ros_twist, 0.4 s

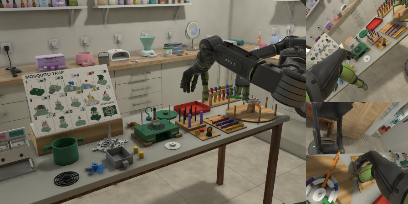R 423 -124 126, -1 -2 -100, -63 78 -1, 16, tips 15 31 125, 24 62 125, 7 62 126, -10 40 66, -21 39 60. L 289 452 311, 0 -1 -100, -94 35 0, 96, tips 15 12 123, 21 -106 124, 4 -106 125, -13 -107 122, -28 -104 102. Base. Camera -386 1272 646, 71 -62 -33, -66 -75 -2

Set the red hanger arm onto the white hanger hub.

right_twist: {linear: {x: 0.038, y: 0.087, z: 0.000}, angular: {x: -0.01, y: 0.00, z: -1.70}}
right_gripper: {position: 0.016}
right_thumb: {thumb_x: 0.000, thumb_y: 0.000, thumb_z: 0.000}
right_index: {index_x: 0.000, index_y: 0.000, index_z: 0.000}
right_middle: {middle_x: 0.000, middle_y: 0.000, middle_z: 0.000}
right_ring: {ring_x: 0.000, ring_y: 0.000, ring_z: 0.000}
right_little: {little_x: 0.000, little_y: 0.000, little_z: 0.000}
left_twist: {linear: {x: 0.000, y: 0.000, z: 0.000}, angular: {x: 0.00, y: 0.00, z: 0.00}}
left_gripper: {position: 0.096}
left_thumb: {thumb_x: 0.000, thumb_y: 0.000, thumb_z: 0.000}
left_index: {index_x: 0.000, index_y: 0.000, index_z: 0.000}
left_middle: {middle_x: 0.000, middle_y: 0.000, middle_z: 0.000}
left_ring: {ring_x: 0.000, ring_y: 0.000, ring_z: 0.000}
left_little: {little_x: 0.000, little_y: 0.000, little_z: 0.000}
cmd_vel: {linear: {x: 0.000, y: 0.000}, angular: {z: 0.000}}
